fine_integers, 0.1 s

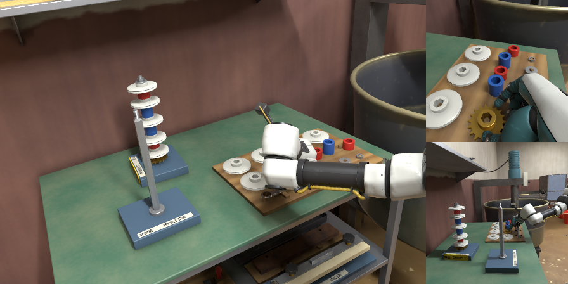R 481 -418 45, 45 -36 -82, -61 -79 0, 25, tips 15 19 124, 15 75 125, 6 43 74, -10 40 66, -22 39 60. Base. Camera 245 372 544, 44 -77 -46, -89 -45 -10
48098,-41835,4510,26647,-9130,8452,2547,1492,1885,12383,1507,7519,12518,604,4345,7432,-984,4020,6600,-2152,3913,5971,0,0,0

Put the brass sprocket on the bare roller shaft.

48820,-42410,3168,26655,-9120,8447,2560,1473,1871,12382,1443,7523,12512,597,4425,7453,-960,4022,6630,-2080,3916,5998,-7,7,0
